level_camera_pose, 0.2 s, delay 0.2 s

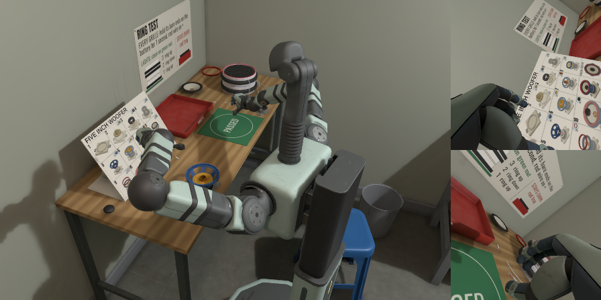R 56 978 1635, -20 87 46, -34 -50 80, 26, tips 13 20 104, 20 59 105, 5 58 105, -8 34 55. L -270 781 1035, -30 90 31, 37 40 -84, 45, tips 13 0 104, 13 -78 105, 5 -37 63, -8 -34 55. Base. Camera 1089, 0 61 79, 100 -1 0
R514744659480587546466450580026t500500500i500500500m500500500r500500500 L433695509470590531537540416045t500500500i500500500m500500500r500500500 B500500500

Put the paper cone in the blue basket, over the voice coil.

R514744658480587546466450580026 L433695508470590531537541416044t500500501 B509494501
